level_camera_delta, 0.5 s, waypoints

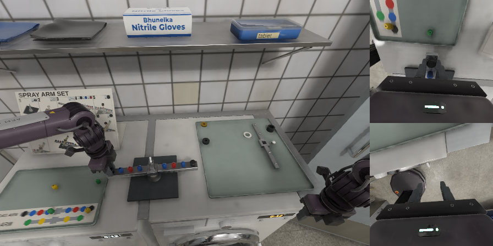R 405 597 184, 0 100 0, 100 0 -7, 46. L -295 599 357, 4 100 0, -7 0 100, 23. Base. Camera 677, 0 69 73, 100 0 0

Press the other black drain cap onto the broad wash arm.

R500499499501500500500 L499491499500500505515 B500500500
